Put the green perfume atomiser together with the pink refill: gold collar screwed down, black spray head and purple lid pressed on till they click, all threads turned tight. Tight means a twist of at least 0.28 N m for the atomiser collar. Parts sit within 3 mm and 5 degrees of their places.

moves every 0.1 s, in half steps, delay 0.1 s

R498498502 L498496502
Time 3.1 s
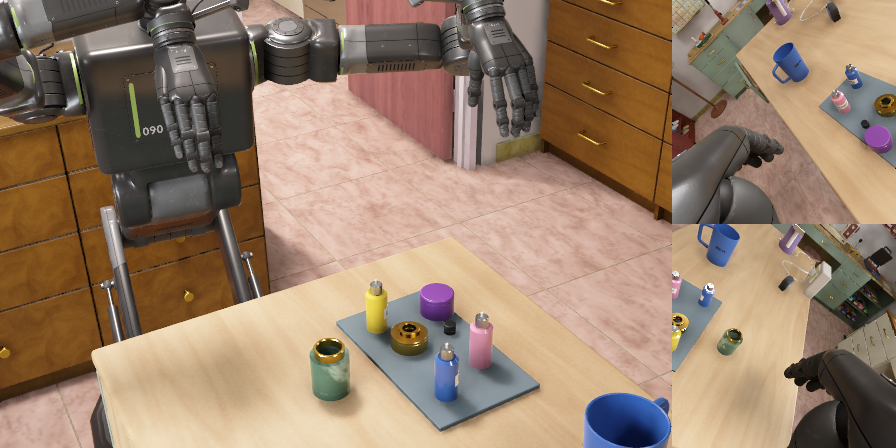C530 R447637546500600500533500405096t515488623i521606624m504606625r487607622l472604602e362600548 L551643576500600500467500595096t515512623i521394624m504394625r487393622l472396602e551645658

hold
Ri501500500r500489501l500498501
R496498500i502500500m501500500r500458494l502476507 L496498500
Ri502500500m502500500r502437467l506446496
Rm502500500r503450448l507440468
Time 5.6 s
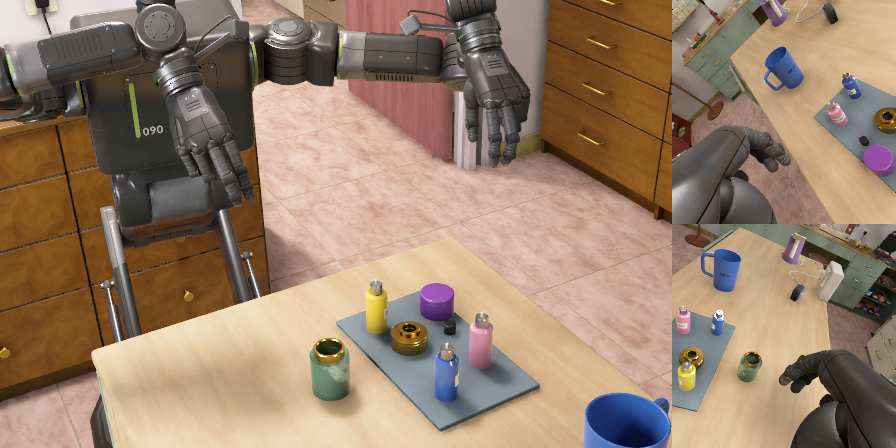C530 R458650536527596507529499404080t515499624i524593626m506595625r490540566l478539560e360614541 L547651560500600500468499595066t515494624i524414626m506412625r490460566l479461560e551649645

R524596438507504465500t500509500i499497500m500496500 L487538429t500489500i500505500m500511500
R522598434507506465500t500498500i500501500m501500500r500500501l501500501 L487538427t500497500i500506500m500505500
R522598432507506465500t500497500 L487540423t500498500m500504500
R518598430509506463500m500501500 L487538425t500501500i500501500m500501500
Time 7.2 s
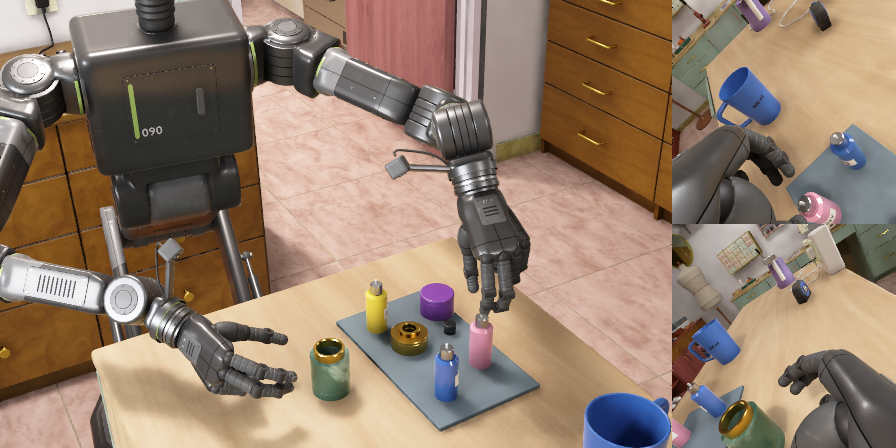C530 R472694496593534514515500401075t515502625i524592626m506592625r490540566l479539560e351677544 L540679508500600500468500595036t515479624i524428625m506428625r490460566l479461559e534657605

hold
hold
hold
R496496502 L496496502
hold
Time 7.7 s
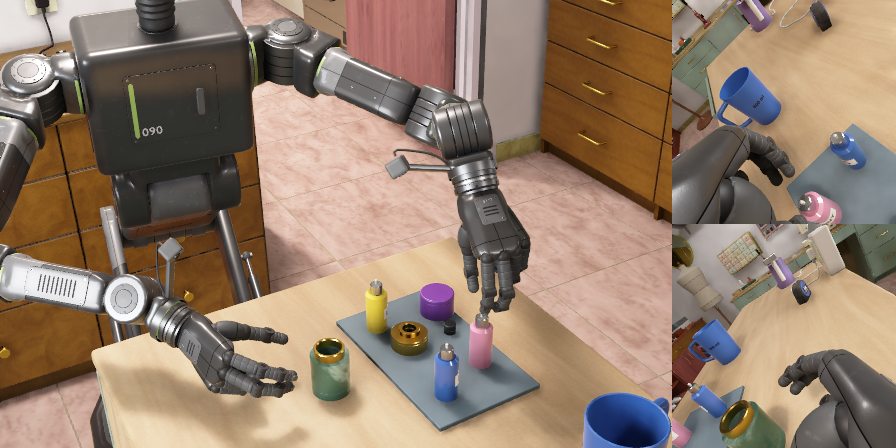C530 R472694497593534514515500401075t515502625i524592626m506592625r490540566l479539560e351678544 L540679508500600500468500595036t515479624i524428625m506428625r490460566l479461559e534657605

hold
L498496502
hold
R504498502t500502500i500498500m500497500 L500500502t500497500i500502500m500502500
R522506504t500504500i500496500m500495500 L500514500t500496500i500504500m500504500
R543516506m500495500e549530510 L502528500t500496500i500504500
R557522509t500503500i500496500m500495500e564542516 L500536500t500497500i500504500m500504500
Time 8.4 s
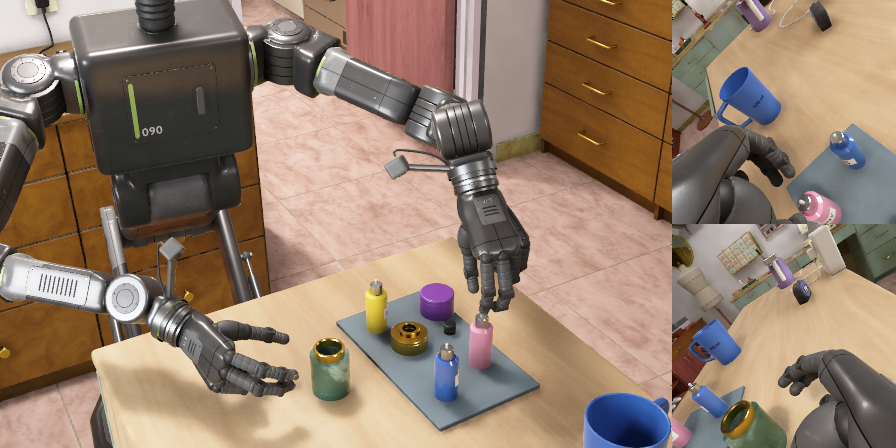C530 R473695497593534514515500401071t515503625i524590626m506589625r490540566l479539560e353678544 L540679508500600500467500595032t515477624i524430625m506430625r490460566l479461559e534658605

R557522509t500503500i500496500m500495500e564536516 L500534500t500497500i500504500m500504500
R545514510t500503500i500496500m500495500e551522509 L498528502t500497500i500504500m500504500
R529510507498500500500t500503500i500496500m500495500e533510507 L498516502t500497500i500504500m500504500
R514502505t500504500i500496500m500495500e520504502 Lt500497500i500504500m500504500
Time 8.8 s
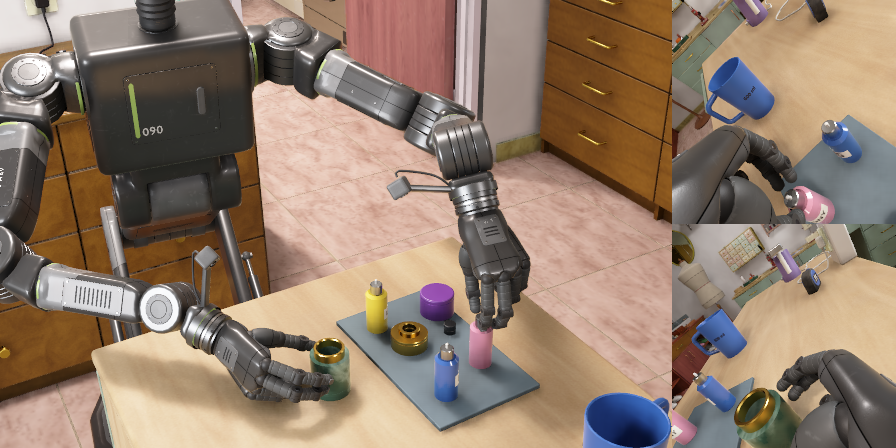C530 R485699498593534515516500401062t515507625i524585626m506583625r490540566l479539560e364685547 L540687508500600500468500595023t515473624i524435625m506435625r490460566l479461559e534661606

R504500502i500495500m500495500e510500501 L496500500t500497500i500504500m500504500
Rt500504500i500495500m500495500e506500499 Lt500496500i500504500m500504500
Rt500504500i500495500m500501500 Li500504500m500504500
Rt500504500i500495500m500502500 Lt500496500i500505500m500504500
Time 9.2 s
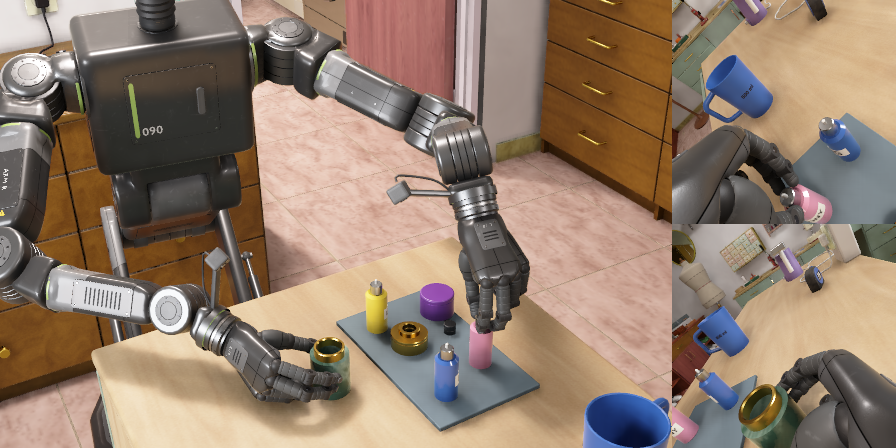C530 R487700498593534514516499401052t515511625i524579626m506577626r490540566l479539560e366685547 L540688508500600500467500595015t515470624i524440625m506440625r490460566l479461559e534661607

Rt500499500i500498500 L498498502t500501500i500505500m500499500
Rt500503499i500498499m500496499r500500499l500500499 Lt500499500i500501500m500501500
Rt500508499i499495499m500493499r500500497l500500497 L498498502t500494498i499501499m500502499
R498494500t500513499i499494499m500493499 L498496502t501489497i499502498m500504498r500500497l500500497
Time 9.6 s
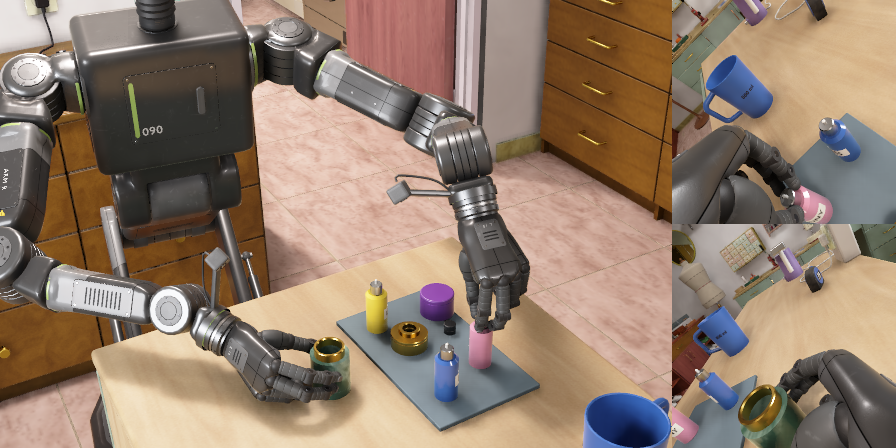C530 R487700498593534514516499401052t515511625i524577626m506578625r490540566l479539560e366685547 L540688508500600500468500595013t515470625i524443626m506440625r490460566l479461559e534661607

R496484504r500500497l501500497 L498482502
R495468509t501513499i500493499m500494499r500500497l501500498 L498462502500502500500t500492498i499504499m500505498r500500497
R489462531500500500500r500500497l501500498 L496434500500504500500r500500497l501500498
R480468562t504512499r500500497l500500498 L494410503500506500500l501499498
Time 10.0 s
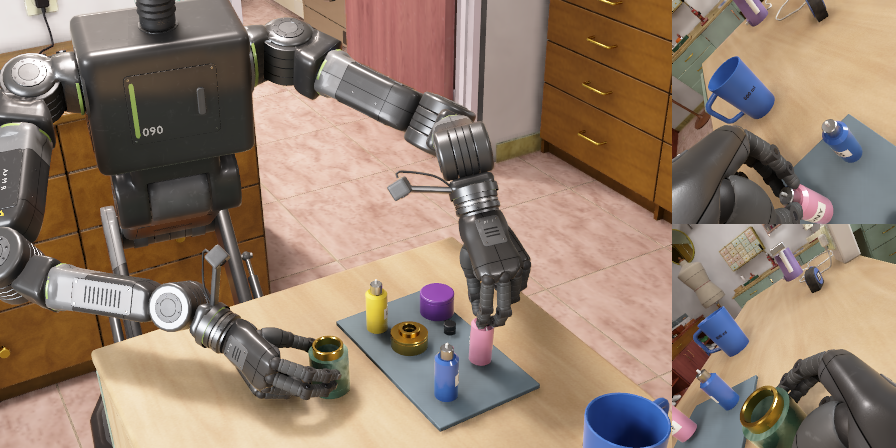C530 R487698499593535514515500401049t513513624i524576625m506576625r490540562l479539556e365685547 L541685508500600500468500595011t515467624i524442625m506441625r490460563l479461556e534660606

R472484589 L481398510500506500500t501492498i499505498r500500497l500499498
R469490597m500493498r500501497l500500498 L463400517500506500500t501490498i499506498m500504499r500500497l500500498
R471494599e477570558 L442424527500506500500t501489497m500505498l500500498e504470498
R471498601l500501498e499602597 L421450535r500499497l500499498
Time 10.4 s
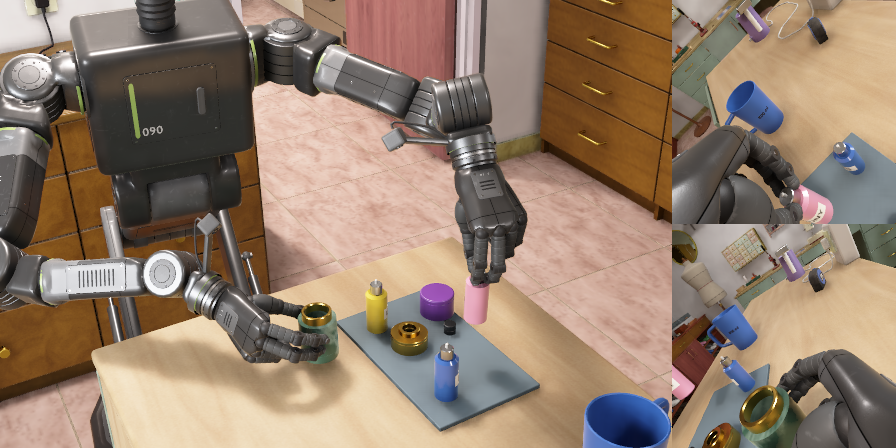C530 R482694514593535514515500401049t514513624i524576625m506576625r491540559l479540554e359692552 L537667509500600500472500596010t515468624i524443625m506442625r490460560l479460554e533652604

R473500599r499501498e527624638 L406476545500504500500l500499498
R474504591500498498500e552622670 L398490547500506500500
R478516564e550586650 L400496547r499499499l500499499
R489530531t504513499r500502499l500501499e524544592 L400498545502504500500
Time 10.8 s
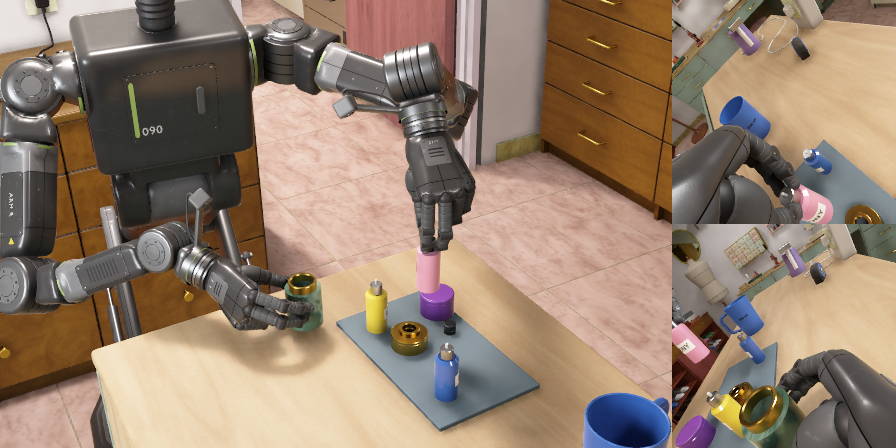C530 R477695533593535515516500401048t514512624i524576625m506576625r490541557l479541552e362714577 L520661517500600499475501597010t515467624i524442625m506442625r490459557l478459551e535652606

R497526508 L398498543502506500500
R498514500 L396500544t502490497r500498499
L398498545500506502500
R498496502500500500500 L396498550500506502500
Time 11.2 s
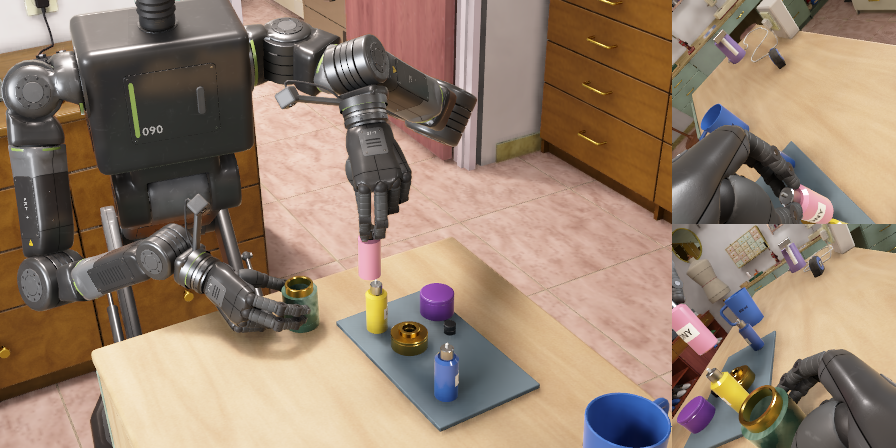C530 R475700537593534515516500401048t515512624i524576625m506576625r490543556l478542551e365720589 L500661526501600500478500598010t515467624i524442625m506442625r490458556l478458551e534654604

L404504547500506500500e486492481
L407516543502506500500e488486483
L432528530e493498491
L463538515500504502500
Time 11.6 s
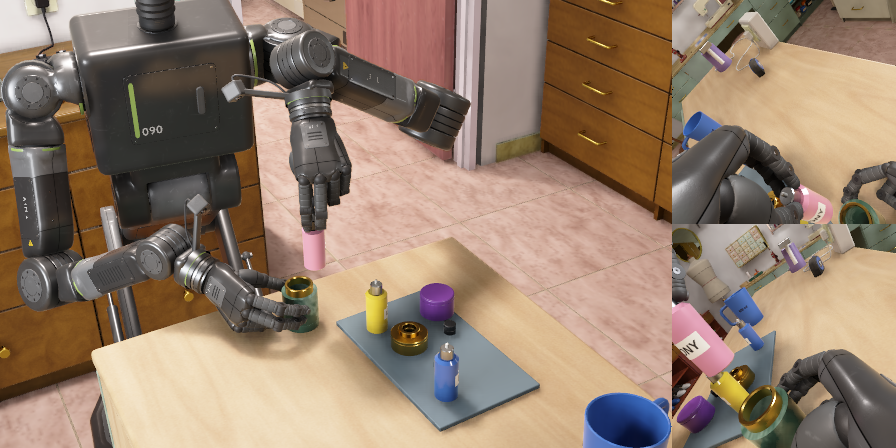C530 R475700537593535515516500401048t515512624i524576625m506575625r490543556l478542551e365720589 L481663535501600500482501598010t516467624i524442625m506442625r490457556l478458551e531653601

L488534505500504502500
hold
hold
hold
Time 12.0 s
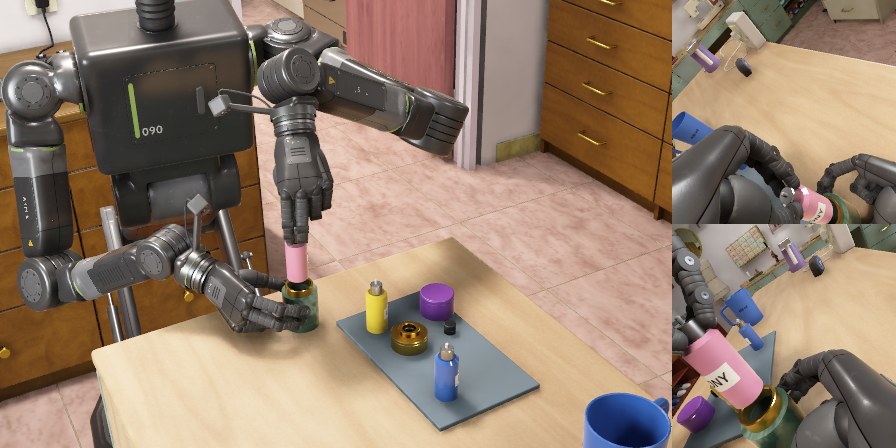C530 R475700537593535515516500401048t515512624i524576625m506575625r490543556l478542551e365720589 L477669537500600500484500599010t516467624i524442625m506442625r490457556l478458551e531656601

L498502504498500496500
L497510508493500495500
L497516508
L498516504
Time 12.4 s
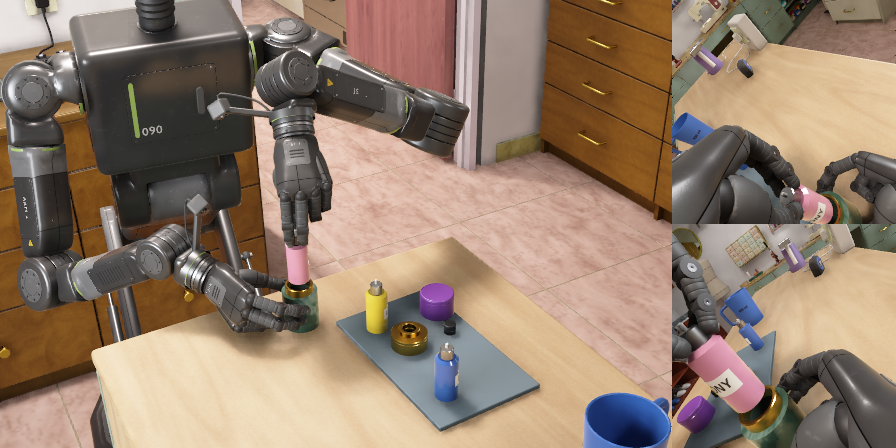C530 R475700537593535515516500401048t515512624i524576625m506575625r490543556l478542551e365720589 L476671538502600498484503599010t516467624i524442625m506442625r490457556l478458551e531657602

L498520502
L498526502
L498538502
L498544500
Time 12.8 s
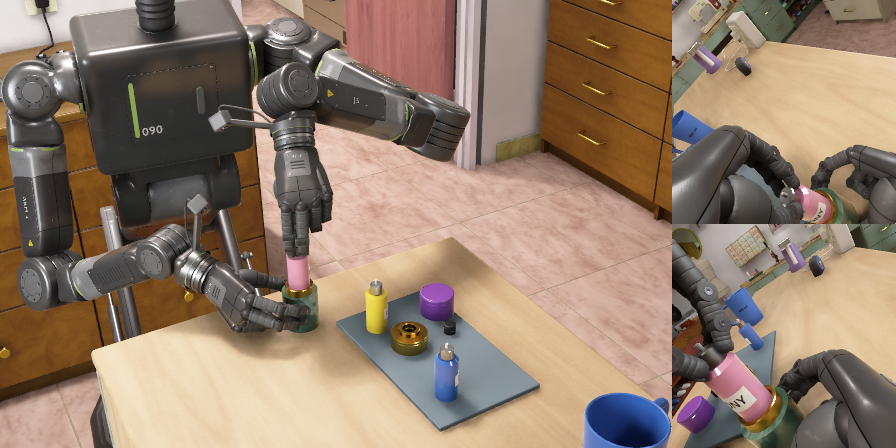C530 R475700537593535515516500401048t515512624i524576625m506575625r490543556l478542551e365720589 L477676538502600497484503599010t516467624i524442625m506442625r490457556l478458551e532660603

L498546502
L498540502
L498530502
L498520500
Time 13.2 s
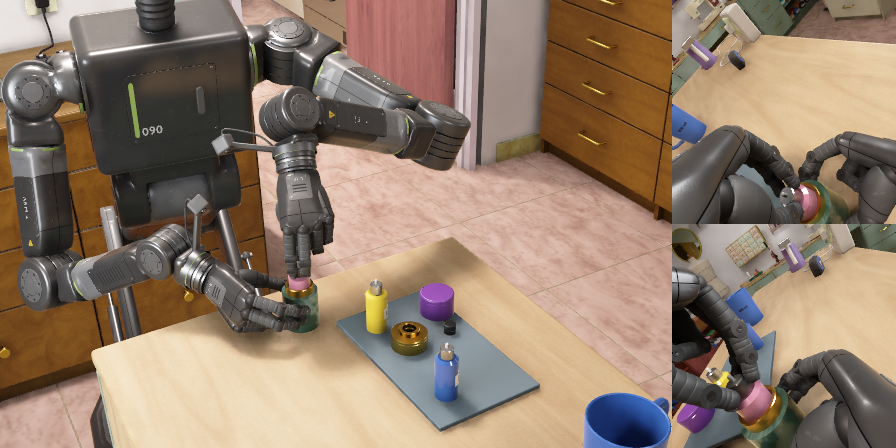C530 R475700537593535515516500401048t515512624i524576625m506575625r490543556l478542551e365720589 L477685538502600497484503599010t516467624i524442625m506442625r490457556l478458551e532665606

L498508500
hold
hold
Lt500492498i499505498m500503499
L498496502500502500500t500497499i500502499m500501499
